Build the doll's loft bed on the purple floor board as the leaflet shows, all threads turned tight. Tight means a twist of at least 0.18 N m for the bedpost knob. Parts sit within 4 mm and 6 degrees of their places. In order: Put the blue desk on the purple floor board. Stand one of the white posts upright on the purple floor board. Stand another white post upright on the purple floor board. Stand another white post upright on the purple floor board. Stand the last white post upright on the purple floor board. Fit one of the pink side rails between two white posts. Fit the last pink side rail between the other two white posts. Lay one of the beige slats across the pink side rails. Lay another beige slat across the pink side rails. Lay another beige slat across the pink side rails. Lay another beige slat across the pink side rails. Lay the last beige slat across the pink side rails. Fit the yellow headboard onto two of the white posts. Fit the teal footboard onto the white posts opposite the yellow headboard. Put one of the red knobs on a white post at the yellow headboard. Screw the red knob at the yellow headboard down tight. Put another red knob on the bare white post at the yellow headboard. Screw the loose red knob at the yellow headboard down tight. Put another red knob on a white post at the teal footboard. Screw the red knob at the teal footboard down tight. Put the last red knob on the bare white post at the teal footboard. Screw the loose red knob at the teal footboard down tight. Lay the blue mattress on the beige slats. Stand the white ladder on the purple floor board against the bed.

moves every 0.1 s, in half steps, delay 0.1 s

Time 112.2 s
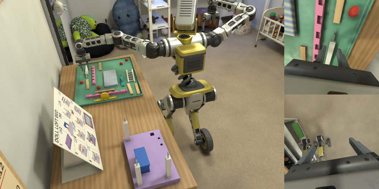C536 R625671697500600500597500523110e675628647 L372711637500600500401500483035e444653643

hold
hold
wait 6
L499500498
hold
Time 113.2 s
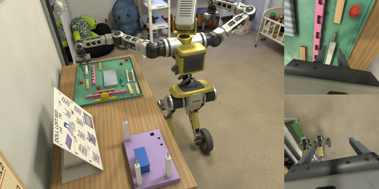C536 R625671697500600500597500523110e675628647 L373712637500600500401500483035e444653644

hold
hold
L499512498
L498524499
L498532499
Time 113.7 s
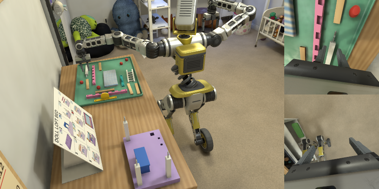C536 R625671697500600500597500523110e675628647 L373713637500600500401500483035e444654644

L498532501
L500528500
L500518500
L500508500
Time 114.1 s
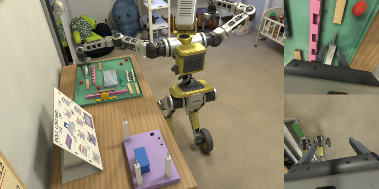C536 R625671697500600500597500523110e675628647 L372720636500600500401500483035e444657643

hold
hold
L500500500500502500465
hold
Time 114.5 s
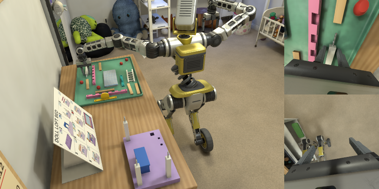C536 R625671697500600500597500523110e675628647 L372721636500600500401500483035e444658643

hold
hold
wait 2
L500478500
L503456495
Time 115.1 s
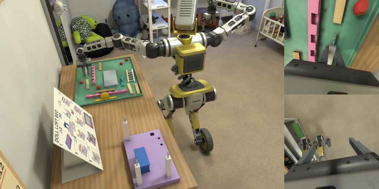C536 R625671697500600500597500523110e675628647 L372720636500600500401500484019e444658643

L514446475496500499500
L525446451491498497500
L539452420484498496500
L551462397480500495500
